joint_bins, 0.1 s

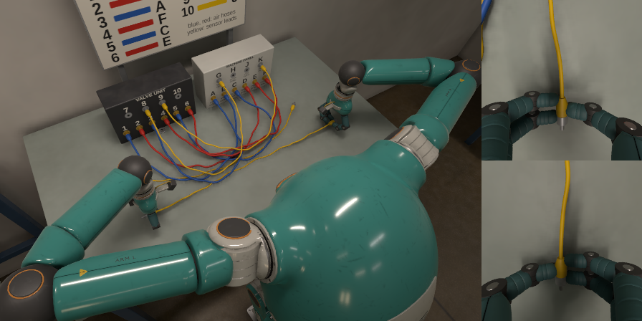R joints 43 95 -21 137 90 -87 54, 343 -328 22, 2 -4 -100, 100 7 2, 7, tips 0 -13 129, 12 10 130, -12 11 130. L joints 85 106 -70 137 91 -73 48, 346 339 22, 3 3 -100, -99 12 -2, 7, tips 0 13 129, 12 -11 131, -12 -11 130. Torso joints 415. Base. Camera -86 341 850, 46 -32 -83, -53 -85 3

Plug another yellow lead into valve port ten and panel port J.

123 126 139 137 132 123 136 0 128 128 128 128 128 128 128 128 128 127 140 127 133 133 131 122 0 128 128 128 128 128 128 128 128 128 129 128 128 128
